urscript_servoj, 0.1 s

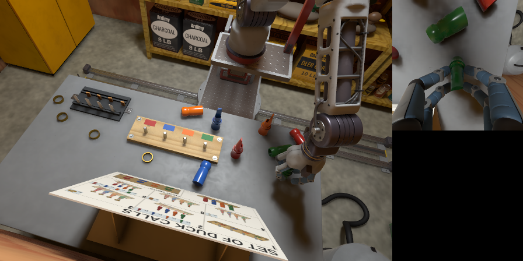R joints -21 38 95 0 47 -69, 842 218 916, 1 0 -100, 0 100 0, 23, tips 18 -20 146, 18 19 146, -18 15 145, -18 -15 145. Torso joints 399. Camera 1188 -26 1583, -52 -8 -85, -26 96 6
servoj([-0.3745, 0.6548, 1.6529, -0.0001, 0.8277, -1.1966])
rq_move(208)
set_thumb([0.018, -0.020, 0.146])
set_index([0.018, 0.019, 0.146])
set_middle([-0.018, 0.015, 0.145])
set_ring([-0.018, -0.015, 0.145])
set_torso([0.399])

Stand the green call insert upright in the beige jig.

servoj([-0.3746, 0.6489, 1.6510, -0.0001, 0.8352, -1.1923])
rq_move(238)
set_thumb([0.018, -0.017, 0.146])
set_index([0.018, 0.015, 0.145])
set_middle([-0.018, 0.016, 0.145])
set_ring([-0.018, -0.016, 0.145])
